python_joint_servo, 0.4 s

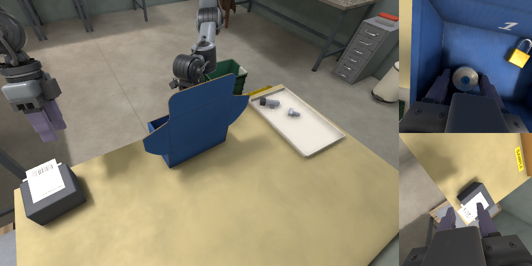R joints 65 29 -57 68 -78 -34 22, 658 -207 177, 33 8 -94, 94 2 34, 44. L joints 19 4 -17 80 -33 -87 70, 547 147 18, 20 8 -98, 37 -93 0, 61. Torso joints 487. Base. Camera 1028 57 555, -63 14 -76, 17 98 4
right.servo_j([1.126, 0.505, -0.994, 1.188, -1.356, -0.588, 0.376])
right.gripper.move(0.044)
left.servo_j([0.331, 0.070, -0.290, 1.401, -0.575, -1.521, 1.226])
left.gripper.move(0.061)
torso.move(0.487)
base.move(0.000, 0.000, 0.000)

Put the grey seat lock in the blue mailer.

right.servo_j([1.127, 0.504, -0.994, 1.188, -1.357, -0.588, 0.376])
left.servo_j([0.333, -0.040, -0.130, 1.542, -0.712, -1.728, 1.222])
